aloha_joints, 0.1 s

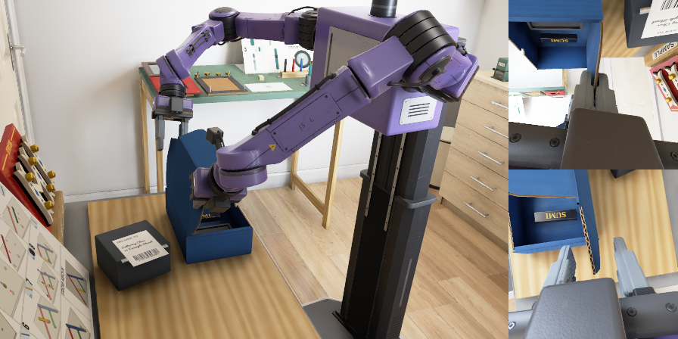R joints 86 56 82 103 -64 -54 -32, 545 -135 179, 23 55 -80, 97 -13 18, 46. L joints 118 30 25 81 28 -55 71, 582 153 184, 5 -72 -69, 97 -13 20, 6. Torso joints 833. Camera 911 955 677, -44 -79 -44, -89 46 5
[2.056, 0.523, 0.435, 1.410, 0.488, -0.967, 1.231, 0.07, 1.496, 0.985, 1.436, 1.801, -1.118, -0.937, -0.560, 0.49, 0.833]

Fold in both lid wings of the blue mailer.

[2.055, 0.524, 0.436, 1.411, 0.488, -0.966, 1.228, 0.00, 1.496, 0.984, 1.436, 1.800, -1.118, -0.937, -0.561, 0.07, 0.833]
